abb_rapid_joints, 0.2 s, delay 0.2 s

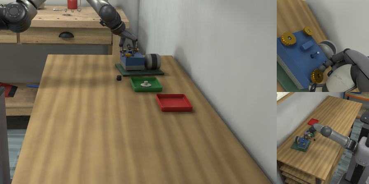R joints 141 31 -96 110 99 -48 -92, 101 -619 90, 1 0 -100, 35 -94 0, 19, tips 12 18 104, 13 61 106, 5 37 61, -8 34 55. Torso joints 712. Base. Camera -1640 -605 549, 94 -4 -34, -2 -100 4
MoveAbsJ [141.5,31.1,-96.0,110.3,98.6,-48.4,-91.9], vmax, fine, tool0;
g_MoveTo 18.5;
Set_thumb [12.3,17.8,104.5];
Set_index [12.8,60.9,105.6];
Set_middle [5.3,36.9,61.0];
Set_ring [-8.3,33.8,54.7];
Set_torso [712.4];
Set_base [0.0,0.0,0.0];

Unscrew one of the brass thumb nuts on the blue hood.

MoveAbsJ [120.3,22.3,-89.3,110.8,81.4,-33.7,-22.2], vmax, fine, tool0;
g_MoveTo 18.4;
Set_thumb [12.4,18.1,104.5];
Set_index [12.7,60.6,105.5];
Set_middle [5.3,36.9,61.4];
Set_ring [-8.2,33.8,55.0];
Set_base [0.0,0.1,0.0];
